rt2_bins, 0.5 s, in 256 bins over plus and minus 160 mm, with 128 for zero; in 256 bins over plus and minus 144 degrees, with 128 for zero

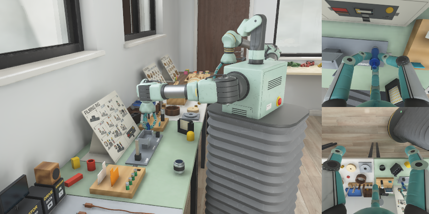R 367 -370 318, 0 0 -100, 0 100 0, 142, tips 0 -82 147, 71 41 147, -71 41 147. L 602 115 74, -1 2 -100, 90 -44 -2, 18, tips 0 15 145, 15 -9 146, -16 -9 146. Base. Camera -498 1171 670, 65 -70 -30, -73 -68 -2

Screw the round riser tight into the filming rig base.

0 128 128 128 128 128 128 0 128 128 128 128 128 128 128 128 128 126 127 128 128 128 72 230 128 128 128 128 128 128 128 128 128 128 128 128
